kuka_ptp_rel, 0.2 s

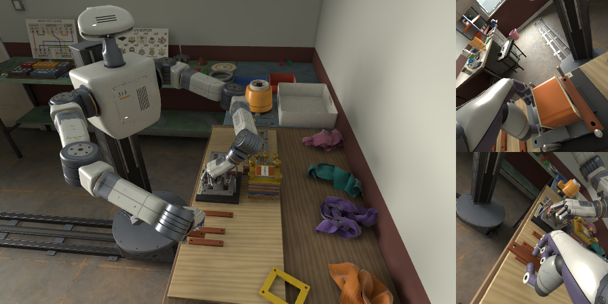R joints 90 24 -100 35 132 -98 -112, 635 -226 103, 0 -1 -100, -55 84 0, 5, tips 18 35 106, 18 64 108, 6 45 63, -11 43 56, -22 42 51. L joints 80 13 -82 60 117 -92 -92, 548 13 86, -1 0 -100, 75 66 -1, 45, tips 15 -15 125, 24 -76 125, 6 -76 125, -10 -41 65, -21 -39 60. Torso joints 616. Base. Camera 1062 -536 807, -51 61 -61, 77 63 -2

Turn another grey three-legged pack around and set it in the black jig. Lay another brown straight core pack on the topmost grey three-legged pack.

R: PTP_REL {A1 0.07, A2 0.11, A3 0.00, A4 0.36, A5 -0.01, A6 0.13, A7 0.21}
R: GRIP(0.0)
L: PTP_REL {A1 0.09, A2 -4.69, A3 0.19, A4 -7.17, A5 -0.82, A6 -0.88, A7 -3.04}
L: GRIP(44.0)
L: SET_thumb({thumb_x 0.3, thumb_y -0.9, thumb_z 0.0})
L: SET_ring({ring_x 0.0, ring_y 0.2, ring_z 0.9})
